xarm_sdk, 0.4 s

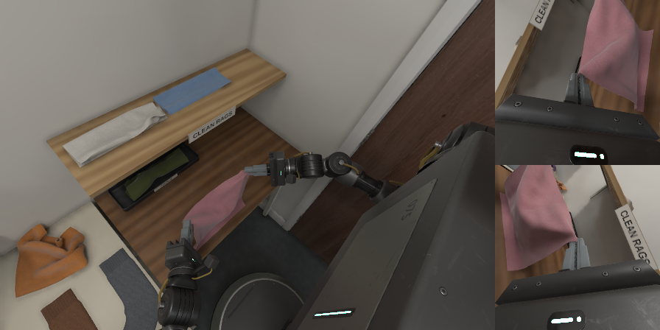R 446 -199 216, 71 67 -24, 41 -11 91, 2. L 444 57 202, 71 -66 -24, -41 -11 -91, 2. Camera 224 172 868, 30 -49 -82, -73 -67 13
right.set_servo_cartesian([446.3, -199.1, 215.7, 105.0, -20.4, 128.0])
right.set_gripper_position(14)
left.set_servo_cartesian([444.3, 57.1, 202.5, -104.8, -20.3, -128.0])
left.set_gripper_position(15)

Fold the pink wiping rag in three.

right.set_servo_cartesian([490.1, -199.3, 179.0, 109.1, -22.7, 126.0])
right.set_gripper_position(2)
left.set_servo_cartesian([485.6, 57.9, 167.2, -109.3, -22.9, -126.3])
left.set_gripper_position(0)
